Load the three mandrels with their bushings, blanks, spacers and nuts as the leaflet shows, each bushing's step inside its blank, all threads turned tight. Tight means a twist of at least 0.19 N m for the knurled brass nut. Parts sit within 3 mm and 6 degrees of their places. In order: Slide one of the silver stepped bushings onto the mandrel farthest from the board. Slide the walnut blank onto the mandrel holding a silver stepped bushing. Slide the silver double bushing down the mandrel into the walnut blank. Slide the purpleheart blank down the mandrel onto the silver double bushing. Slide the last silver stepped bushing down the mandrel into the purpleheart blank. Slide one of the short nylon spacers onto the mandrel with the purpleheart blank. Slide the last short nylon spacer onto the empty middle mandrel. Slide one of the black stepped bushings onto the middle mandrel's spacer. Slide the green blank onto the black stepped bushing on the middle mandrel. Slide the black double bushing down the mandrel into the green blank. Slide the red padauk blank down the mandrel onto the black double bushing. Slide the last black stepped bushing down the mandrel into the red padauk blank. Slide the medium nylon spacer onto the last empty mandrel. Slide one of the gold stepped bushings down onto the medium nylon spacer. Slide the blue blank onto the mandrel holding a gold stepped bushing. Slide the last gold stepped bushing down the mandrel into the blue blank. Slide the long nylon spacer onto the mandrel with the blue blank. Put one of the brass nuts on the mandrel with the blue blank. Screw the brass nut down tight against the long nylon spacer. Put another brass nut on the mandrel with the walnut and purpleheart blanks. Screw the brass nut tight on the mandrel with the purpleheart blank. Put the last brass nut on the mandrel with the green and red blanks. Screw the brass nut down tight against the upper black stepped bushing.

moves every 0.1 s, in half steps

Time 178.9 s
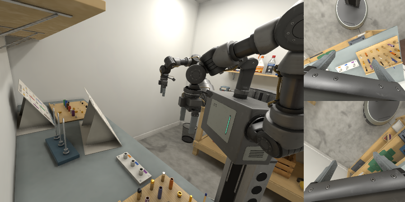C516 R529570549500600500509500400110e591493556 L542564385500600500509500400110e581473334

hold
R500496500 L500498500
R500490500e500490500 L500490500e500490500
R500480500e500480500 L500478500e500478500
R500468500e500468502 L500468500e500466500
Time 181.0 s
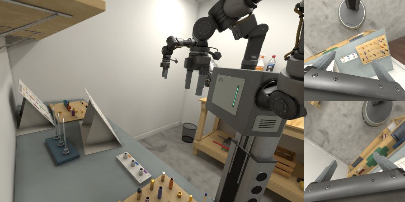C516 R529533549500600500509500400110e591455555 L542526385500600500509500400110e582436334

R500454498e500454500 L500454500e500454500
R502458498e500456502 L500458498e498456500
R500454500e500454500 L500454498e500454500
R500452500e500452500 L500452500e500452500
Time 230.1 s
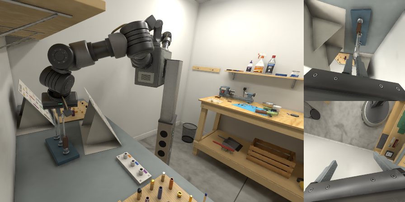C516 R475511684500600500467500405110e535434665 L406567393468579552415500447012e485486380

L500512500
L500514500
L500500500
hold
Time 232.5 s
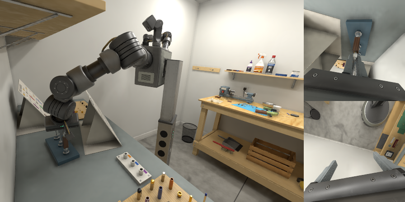C516 R476511684500600500467500405110e535434665 L407590393468579552415500447011e477495379

L498514499
hold
hold
hold
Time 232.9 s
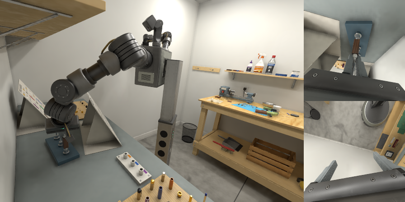C516 R476511684500600500467500405110e535434665 L406592393467579552415500447011e477496379

L498500499500500500511
hold
hold
hold
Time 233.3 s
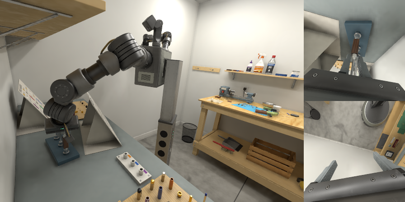C516 R475511684500600500467500405110e535434665 L406592393467579552415500447022e477496379

L503498499
L509492489
L518486475
L526480466
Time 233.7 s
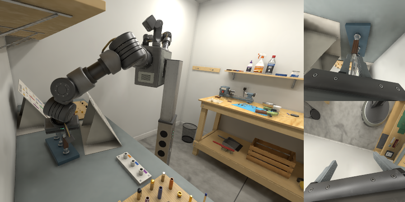C516 R475511684500600500467500405110e535434665 L408590390467579552415500447022e478495379

L533476460499502502500
L549470454499506506500
L564464449500510511500
L578460447500504504500
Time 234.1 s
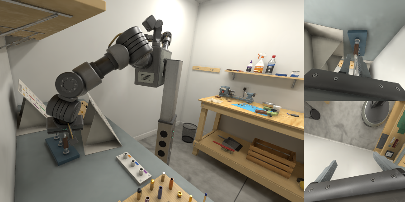C516 R475511684500600500467500405110e535434665 L418584380466577553413496450022e483491380

L579460449500496496500
L567466457501492492500
L549474467501494494500
L528486482
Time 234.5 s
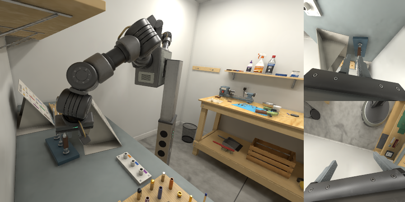C516 R476511684500600500467500405110e535434665 L431578373467579552415499447022e490484381

L513494490
hold
hold
hold
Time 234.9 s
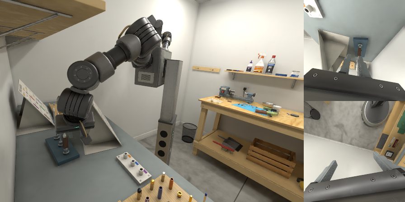C516 R475511684500600500467500405110e535434665 L431578372467579552415500447022e490483381

L507490503502496505500
L513478506502490510500
L519468506501486512500e575500513
L521466507501486512500
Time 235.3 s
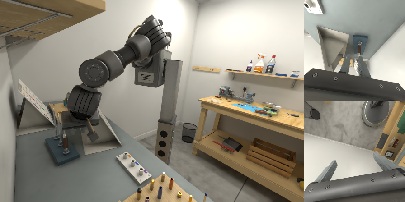C516 R475511684500600500467500405110e535434665 L434573373459576550419495441022e498483382

L515476505502490510500
hold
hold
hold
